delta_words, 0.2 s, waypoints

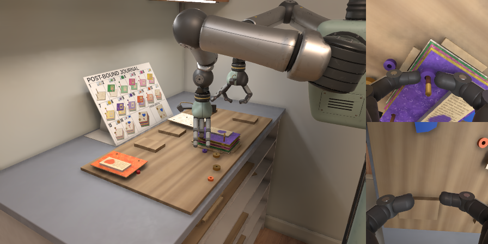R 238 381 1192, 0 100 0, -93 0 37, 28, tips 0 -24 129, 23 101 130, 0 22 131, -23 102 129. L 76 460 1012, 0 100 -1, 3 1 100, 15, tips 0 18 128, 23 -91 138, 0 -15 131, -23 -91 138. Base. Camera 1373, 0 37 93, 100 -1 0

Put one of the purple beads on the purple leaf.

R right 0 tipaway 0t500500500i500502499m500500500r500500500 L up 1 open 2t500501500i500499499m500499499r500500499 B500500500
